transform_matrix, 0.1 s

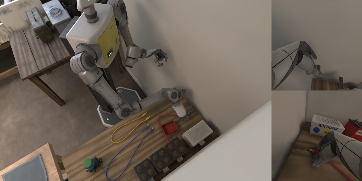R 690 -145 853, 27 20 -94, 60 -80 1, 5, tips 17 35 122, 18 66 123, 7 47 80, -11 43 71. L 464 56 1145, 77 -28 -57, -34 -94 0, 13, tips 16 -30 122, 18 -71 123, 7 -47 80, -11 -43 71. Base. Camera 580 -657 2023, -23 45 -86, 94 32 -9
right matrix: 0.752 0.599 0.275 0.690 0.565 -0.800 0.200 -0.145 0.340 0.005 -0.941 0.853; gripper: 0.005; thumb: 0.017 0.035 0.122; index: 0.018 0.066 0.123; middle: 0.007 0.047 0.080; ring: -0.011 0.043 0.071
left matrix: 0.539 -0.343 0.769 0.464 -0.198 -0.939 -0.281 0.056 0.819 -0.001 -0.574 1.145; gripper: 0.013; thumb: 0.016 -0.030 0.122; index: 0.018 -0.071 0.123; middle: 0.007 -0.047 0.080; ring: -0.011 -0.043 0.071
base: 0.000 0.000 0.000

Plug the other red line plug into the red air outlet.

right matrix: 0.752 0.599 0.275 0.690 0.565 -0.800 0.200 -0.146 0.340 0.005 -0.941 0.853; gripper: 0.000; thumb: 0.017 0.043 0.120; index: 0.019 0.059 0.120; middle: 0.007 0.047 0.076; ring: -0.011 0.043 0.068
left matrix: 0.539 -0.343 0.769 0.465 -0.198 -0.939 -0.280 0.056 0.819 -0.001 -0.574 1.145
